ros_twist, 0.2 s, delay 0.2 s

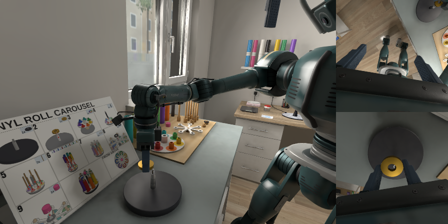R 602 -124 120, 0 1 -100, -22 -98 -1, 47. L 401 114 503, 0 0 -100, 0 -100 0, 110. Base. Camera 699 343 426, -31 -91 -29, -95 32 4

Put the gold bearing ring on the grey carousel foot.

right_twist: {linear: {x: -0.059, y: -0.003, z: -0.031}, angular: {x: 0.00, y: 0.00, z: 0.00}}
right_gripper: {position: 0.036}
left_twist: {linear: {x: 0.000, y: 0.000, z: 0.000}, angular: {x: 0.00, y: 0.00, z: 0.00}}
left_gripper: {position: 0.110}
cmd_vel: {linear: {x: 0.000, y: 0.000}, angular: {z: 0.00}}
